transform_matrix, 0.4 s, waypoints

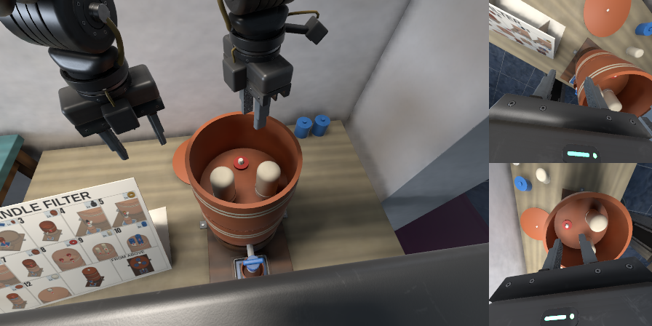R 412 -63 414, 0 0 -100, -92 -40 0, 32. L 380 131 402, 0 0 -100, 36 -93 0, 54. Base. Head -7 57. Camera 119 -9 717, 54 -7 -84, -13 -99 0
right matrix: 0.396 -0.918 -0.001 0.412 -0.918 -0.396 -0.001 -0.063 0.000 0.001 -1.000 0.414; gripper: 0.032
left matrix: 0.932 0.363 -0.004 0.380 0.363 -0.932 -0.002 0.131 -0.005 0.001 -1.000 0.402; gripper: 0.054
base: 0.000 0.000 0.000
head: -0.131 1.000

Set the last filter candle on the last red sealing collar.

right matrix: 0.779 -0.627 0.001 0.486 -0.627 -0.779 -0.001 -0.123 0.001 0.001 -1.000 0.390; gripper: 0.064
left matrix: 0.932 0.363 -0.004 0.380 0.363 -0.932 -0.002 0.131 -0.004 0.001 -1.000 0.402
